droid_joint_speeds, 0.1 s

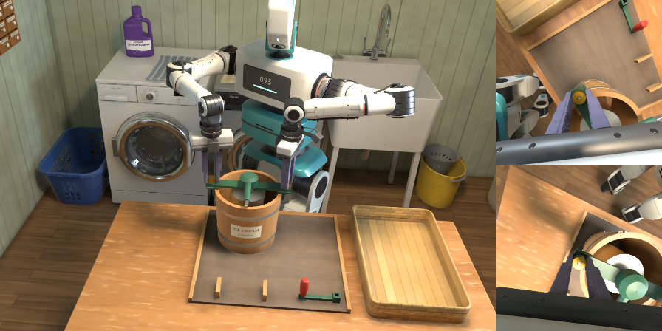R joints 97 -1 -88 65 -84 94 -164, 496 47 243, 0 0 -100, -76 64 0, 27. L joints 131 58 -124 125 -72 80 163, 360 249 244, 0 0 -100, 97 24 0, 29. Torso joints 396. Base. Camera 1481 894 1139, -68 -49 -55, -60 80 4

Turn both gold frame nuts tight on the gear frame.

[0.00, 0.00, 0.00, 0.00, 0.00, 0.00, 0.00, 1.00, 0.00, 0.00, 0.00, 0.00, 0.00, 0.00, 0.00, 1.00, 0.000, 0.000, 0.000, 0.00]
